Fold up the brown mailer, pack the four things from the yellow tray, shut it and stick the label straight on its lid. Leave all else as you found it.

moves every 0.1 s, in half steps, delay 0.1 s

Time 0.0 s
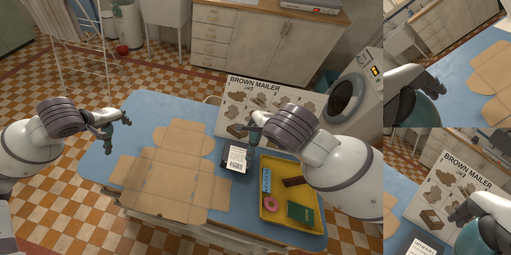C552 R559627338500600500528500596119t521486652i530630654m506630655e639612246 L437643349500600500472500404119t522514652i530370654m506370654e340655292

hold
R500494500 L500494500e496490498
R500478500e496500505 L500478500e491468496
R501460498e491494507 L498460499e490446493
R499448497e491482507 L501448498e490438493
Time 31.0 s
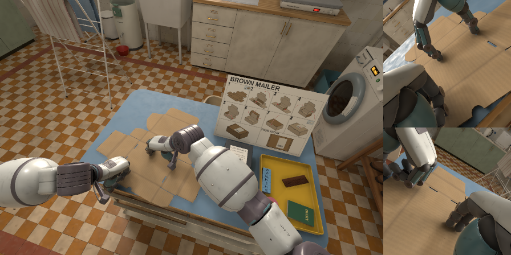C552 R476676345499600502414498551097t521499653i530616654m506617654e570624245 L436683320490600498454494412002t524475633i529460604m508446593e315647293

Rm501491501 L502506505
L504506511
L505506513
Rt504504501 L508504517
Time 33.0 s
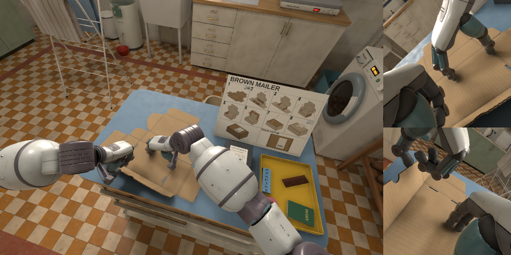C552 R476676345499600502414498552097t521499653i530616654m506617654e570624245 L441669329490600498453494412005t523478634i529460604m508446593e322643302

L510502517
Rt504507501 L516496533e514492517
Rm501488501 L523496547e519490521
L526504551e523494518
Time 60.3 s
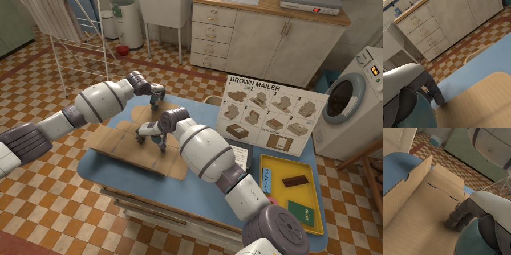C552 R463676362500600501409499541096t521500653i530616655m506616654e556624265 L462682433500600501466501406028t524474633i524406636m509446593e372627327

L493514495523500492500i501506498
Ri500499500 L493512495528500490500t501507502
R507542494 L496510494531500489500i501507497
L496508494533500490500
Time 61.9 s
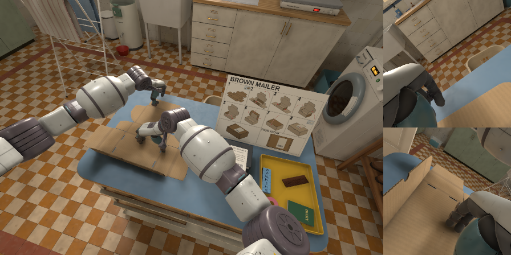C552 R463676362499600502409498541097t522499653i530616655m506616654e557624264 L463678438499600496466496406028t524476633i525409635m509446593e375623329

L505516504461500514500
Rm500499502 L500512496471500511500
L496510489484500506500
L493508486494500504500
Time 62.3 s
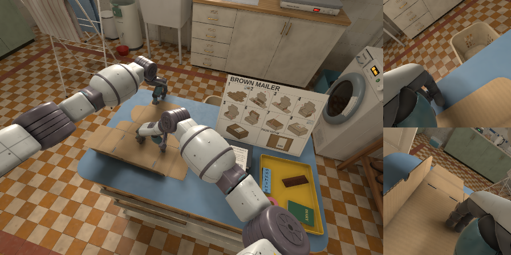C552 R463676362499600502409498541096t521500653i530616655m506616655e556624264 L463680436491596472468471410028t524475633i525409635m509446593e398609333

L488508486
L491508485502498501500
L491512485504498500500i500502500
Rt501501501 L492512488515500496500i500505500e423542493
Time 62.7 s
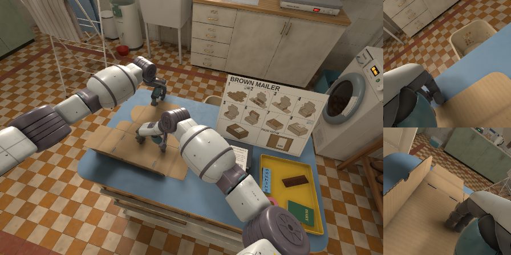C552 R463676362499600502409498541096t521500653i530616655m506616655e557624264 L462679433490596473468471410031t524475633i524403635m509446593e393612332

L491512490528500490500i500508500
L491510490544500484500i501510499
L492510488554498480500i501511498
Rm499499501 L493508486560500478500i501511498
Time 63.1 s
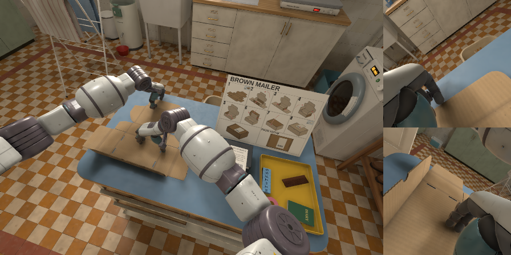C552 R463676362499600502409498540096t521499653i530616655m507616655e557624264 L461680432496600492467491406031t524475633i524403637m509446593e374623330

L497506488558500477500i500505499
L498498490547502481500i499498500
Rm499500502 L499492487529502489500i499496500
Rt503502500 L498494488513500495500
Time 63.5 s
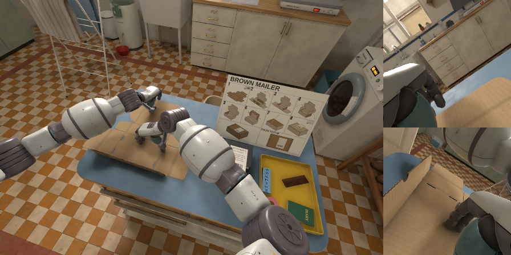C552 R463676362499600501408499540097t520499653i530616655m506616654e556624265 L460678430511594532468534412026t524475633i525411635m509446593e355638319

L500500496
hold
hold
hold
Rm498500502 L505494519488500503500
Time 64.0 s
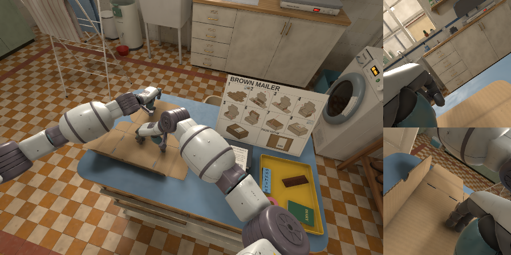C552 R463676362499600501408499540097t521499653i530616655m506616654e556624264 L460677428513593536469538413028t524475633i525409635m509446593e353640317

L509484534474500509500
Rt504502501 L517482547464500513500e560424559
L518502545459502515500
L515506541461502514500
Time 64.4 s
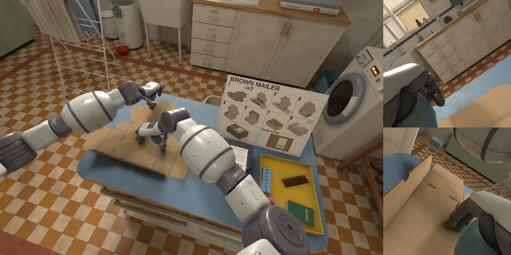C552 R463676361499600501408498540097t520499653i530616655m506616654e556624264 L461674432509596525468527409028t524475633i525409635m509446593e359632324

L514506534469500511500
Rm499500503 L509504519482500505500
Rt504502500
hold
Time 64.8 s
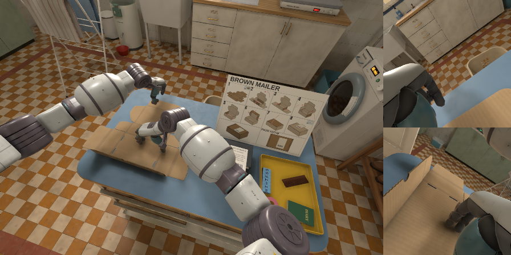C552 R463676362499600501408499540096t521500653i530616655m506616654e556624265 L464675438501600500466500406028t524475633i525409635m509446593e375621331

Rm498500502 L499506506
hold
L500510504
L497528503499498502500
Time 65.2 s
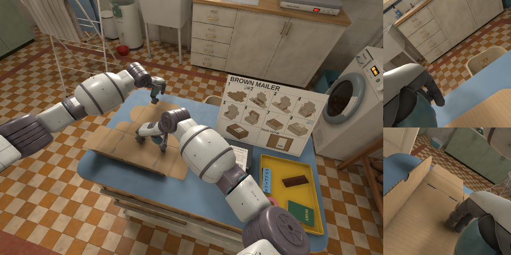C552 R463676361498600502408498540096t521500653i530616655m506616655e557624264 L463674438501600500466500406028t524475633i525409635m509446593e375621331

L493546501
L494550499500498500500
Rt505502501 L493540501500498500500
L497526503
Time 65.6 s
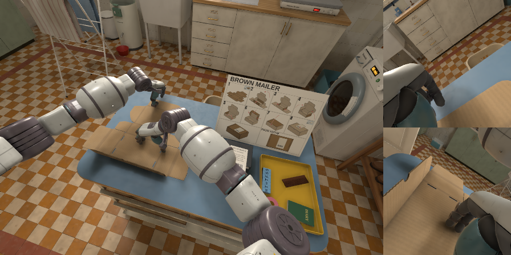C552 R463676361499600502408498540096t521500653i530616655m506616655e557624264 L462681438500600500467500406028t524475633i525409635m509446593e375623330

hold
L500514504
hold
Rm499501501
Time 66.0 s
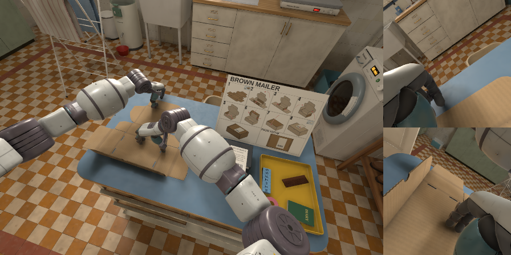C552 R463676361499600502408498540096t521500653i530616655m506616655e556624264 L462682437500600500468500405027t524475633i525409635m509446593e375624329

L500518504
L500522504t501501501
R502506505500500500500 L502508505t501501502
L500506504
hold
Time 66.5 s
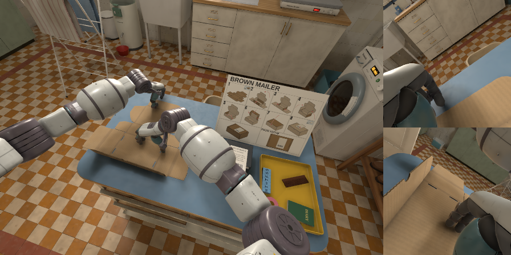C552 R463676362499600502408498539096t524501654i530616655m505617655e557624264 L462682437500600500468500405028t524475633i525409635m509446593e375624329

Rt499500500m500499500
Rt498500500
Rt498500500
Rt497500500m501499500 L500510500
R503522499496502498500 L496514494500498500500
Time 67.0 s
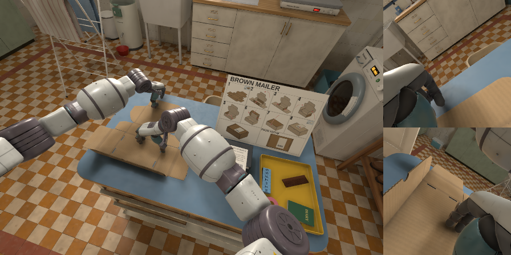C552 R463676362499600502408498539096t525500654i530616655m505617655e557624264 L462682438500600500468500405028t524475633i525409635m509446593e374624329

R506538496494504498500t496500500 L493518486
R507542494495502496500m500499500 L492518483t500502501
R507542494t497501500 L495518487
Rm501498501 L498518490t499504501
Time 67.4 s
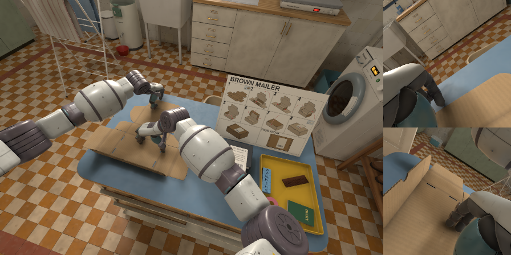C552 R463676362500600501409499541097t522500654i530616655m505618653e556624265 L461682435500600500469500405025t525473633i525409635m509446593e372625328

Rt498500499 L498518490t499505502
Rm501497501 L496516494500500500500
Rt497500500i499500500m501497502 Lt500506502
hold
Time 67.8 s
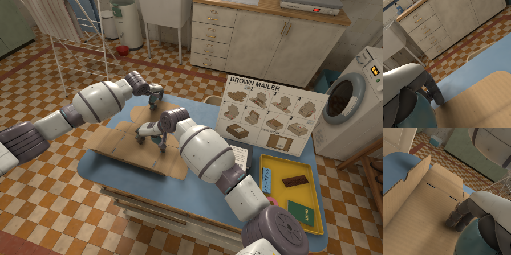C552 R463676362499600501409499541097t522500653i530617655m505618653e556625265 L460682433500600500468500405027t524473633i524406635m509446593e370627328

Ri499499500m502496502 L500518500i500504500
hold
Rm502496502 L499518497500500500500t501505503i501505500
Rm502496503 L497518497504500500500i501505499
Rm502495503 L496516494512500497500i501506499
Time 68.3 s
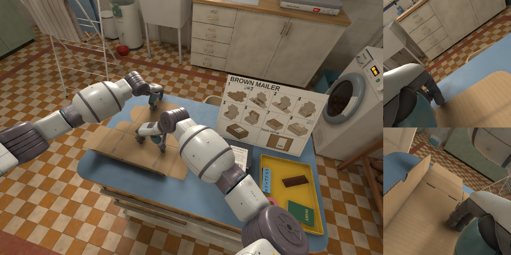C552 R463676362500600501409499541097t522500653i529616655m505618653e556625265 L460682433501600501468501405029t524475633i524406636m509446593e370627328

L496514494522498494500
R506542496494498498500 L498512495528500490500i500507498
Ri501500500 L498510495531500489500i500508497
Rm501495502 L496508494533500490500
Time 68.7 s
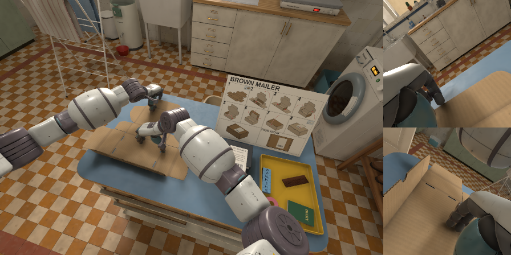C552 R463676362499600502409498542097t522499653i529616655m506617654e556625264 L460681433505599513469514406029t524475633i524405636m509446593e363631325

L496504494531500489500i500501500e457538468
L497502492526500491500i500497501
L498498490520500494500
R509542495 L499498493t499505500i499497501
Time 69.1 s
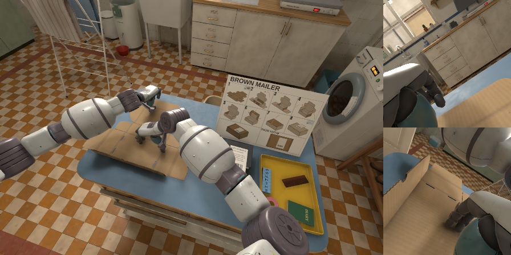C552 R463676362499600502409498542097t521499653i530616655m506617654e556625264 L459678431512593534471536411028t525476635i525410635m509446593e355638319

Rt497502500 L500498500t499503499
L505492518487500505500i500499500
L512488533469500511500t500497499
L516492544457500514500t500496499
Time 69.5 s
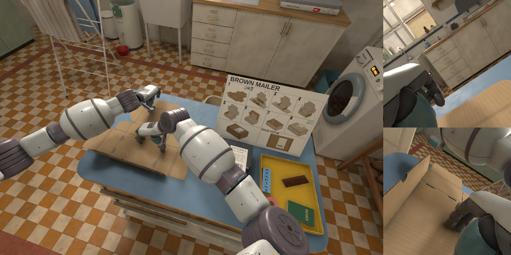C552 R463676362499600502409498542097t521499653i530616655m506617654e556625264 L459677431511594534471535411033t524480635i524408635m509446593e354638319

Rt497502500 L517516540450500515500t500496499
Rm502495502 L512524532447500516500
L508524521449500517500
Rm501494502 L506520511453500517500
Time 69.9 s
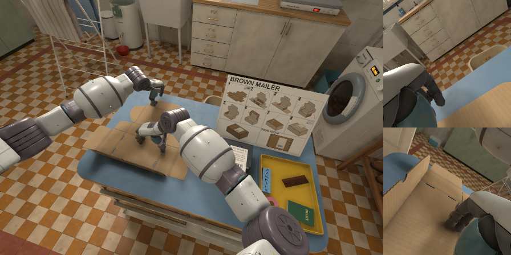C552 R463676362499600502409498542097t522499653i530616655m506617654e556625264 L461678437499600497469497405028t524475633i525408635m509446593e372623329

Rm501494502 L505518504459500515500
Rt497503500 L501512494472500510500
L497510488485500504500
R506542496 L490508487
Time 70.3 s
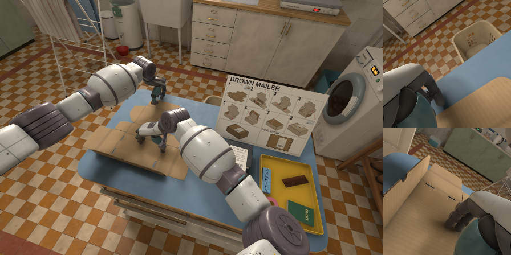C552 R463676362499600502409498542097t522500653i530616655m506618655e556625264 L462680436491596472470471409028t524475633i525408635m509446593e395609333

Rt496502500 L490508487
L493510486502500501500e456520501
L494510484504498500500
Rm501493501 L493512486517498496500i500506500
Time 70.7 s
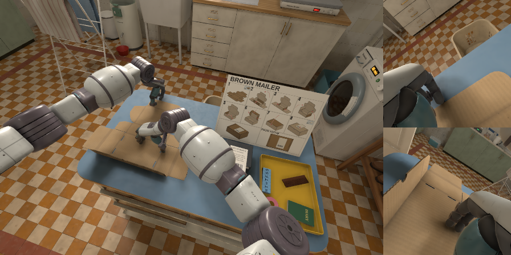C552 R463676362499600502409498542097t522499653i530616655m506617654e556625264 L460679433491596473470472409030t524475633i524403635m509446593e389612333

L494512489533500490500i500509499
Rt496504501 L493510491547500483500i501511499
L494508489556500481500i501512498
Rm499494502 L497508488559500480500i501512497
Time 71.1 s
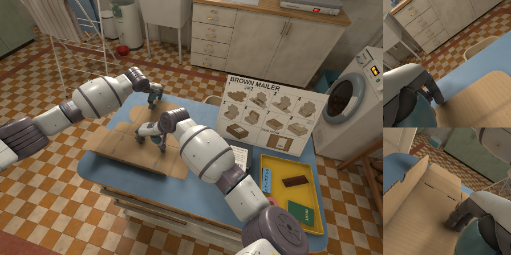C552 R463676362499600501409498541098t521498653i530616655m507616654e556625264 L459680431499600499469498405029t524475633i524407636m509446593e370623330

L500504489559502480500i500500499
Rt498506500 L500498489544502484500i499496501
L497492486526500491500
L498494490511500496500
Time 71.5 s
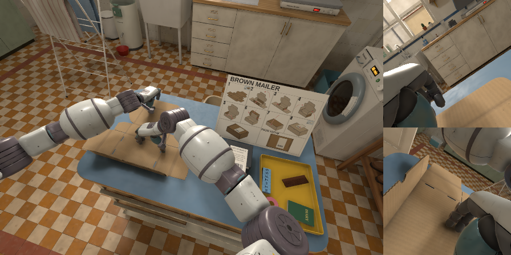C552 R463676361499600501409498541097t520498653i530616655m506616654e556625264 L459678429511594533471534411026t524474633i525410635m509446593e353637320

Rm500494503 Li500499500
Rt498506501
hold
Rt499506501 L502506505
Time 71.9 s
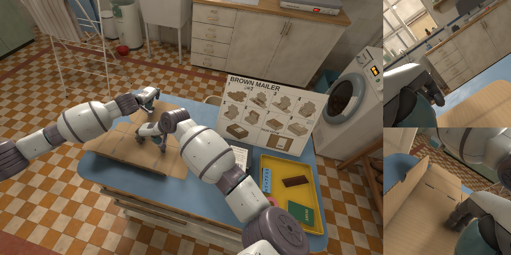C552 R463676361498600502409498541097t521499653i530616655m506617655e556625264 L458677428512593535471537412027t524475633i525409635m509446593e351639318

Rt499506501m499494502 L504498515492500503500
Rt499507501 L509486530480498506500e528454536
L513484540467498510500
L514496543460498513500
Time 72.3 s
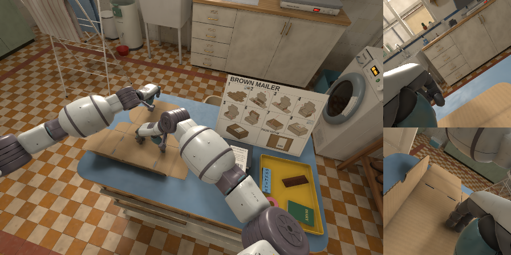C552 R463676361499600502409498541097t521499653i530616655m506616655e556625264 L459674431509596528471529409028t524475633i525408635m509446593e353635321

Rm499494501 L511508540460498513500
L510506537465498511500
L505506524477500508500
L503504512490500502500
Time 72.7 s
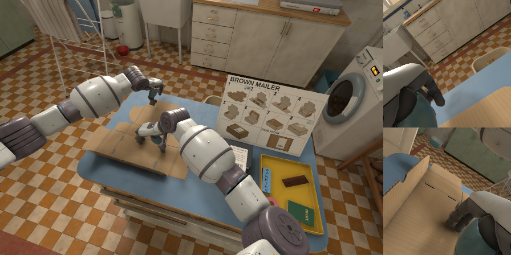C552 R463676361499600501409498540097t521499653i530616655m506617654e556625264 L461674437501600502470502405028t524475633i525408635m509446593e369623330

hold
Rt500508500
hold
L502522505
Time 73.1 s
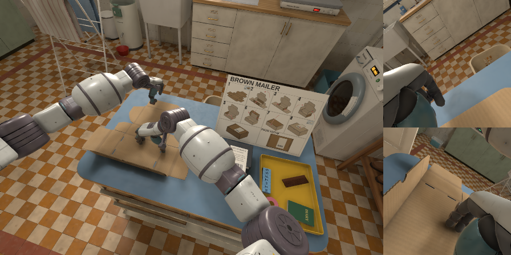C552 R463676361499600501409498540097t521499653i530616655m506617654e556625264 L461674437500600500470500405028t524475633i525408635m509446593e372621331

L500542504
L499552502
Rm500493502 L499546502
L501532503
